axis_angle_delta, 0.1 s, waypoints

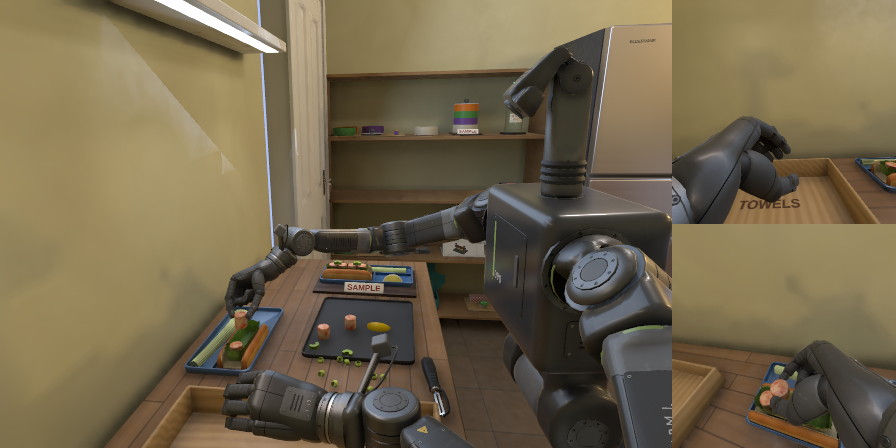R 604 -152 969, 5 71 -70, 100 -8 0, 12, tips 15 27 124, 15 65 125, 7 44 67, -10 41 59, -21 41 54. L 488 182 1003, 58 -58 -57, -79 -22 -58, 29, tips 15 -25 125, 21 -69 126, 4 -69 125, -12 -70 121, -27 -72 109. Base. Camera 334 699 1404, 6 -96 -26, -100 -5 -2

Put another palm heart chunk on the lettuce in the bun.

right position: 0.0 0.0 0.0; gripper: 0.0; thumb: 0.1 0.6 -0.2; index: 0.1 -0.6 -0.1; middle: 0.0 0.0 0.0; ring: 0.0 -0.1 0.1; little: 0.0 0.0 0.0
left position: -0.1 -0.1 0.0; rotation: 0.56 0.82 0.12 0.7; gripper: 2.9; thumb: 0.0 0.0 0.0; index: 0.0 0.0 0.0; middle: 0.0 0.0 0.0; ring: 0.0 0.1 0.0; little: 0.0 0.0 0.0
base: 0.0 0.1 0.0
